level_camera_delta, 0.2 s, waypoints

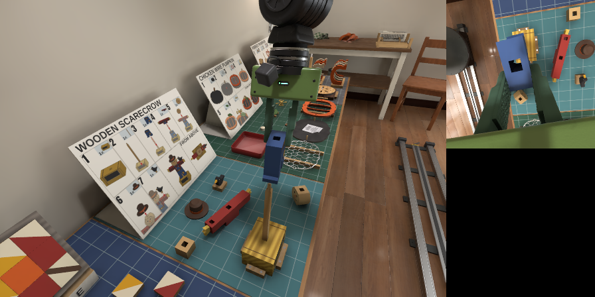R 91 251 379, -9 96 -25, -94 0 35, 27. Camera 555, -3 56 83, 100 5 0

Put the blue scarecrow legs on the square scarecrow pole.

R493505488499512501474
